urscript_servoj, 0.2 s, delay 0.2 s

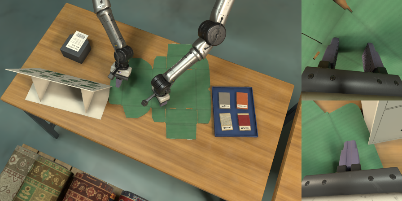R joints 66 15 -112 63 39 -42 74, 637 -99 56, 54 3 -84, 15 -99 6, 0. L joints 46 5 -53 39 39 -73 -10, 603 124 15, 0 0 -100, -59 -81 0, 49. Torso joints 498. Base. Camera 1171 370 1449, -35 -18 -92, -44 90 -1
servoj([1.1464, 0.2662, -1.9545, 1.1033, 0.6754, -0.7286, 1.2925]) # right
rq_move(255) # right
servoj([0.8011, 0.0856, -0.9173, 0.6733, 0.6886, -1.2677, -0.1693]) # left
rq_move(121) # left
set_torso([0.498])
set_base([0.000, 0.000, 0.0000])

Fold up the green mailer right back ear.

servoj([1.1028, 0.2149, -1.9569, 0.9193, 0.7196, -0.6191, 1.1919]) # right
rq_move(253) # right
servoj([0.7992, 0.0822, -0.9179, 0.6616, 0.6881, -1.2576, -0.1735]) # left
set_base([0.000, 0.000, 0.0001])
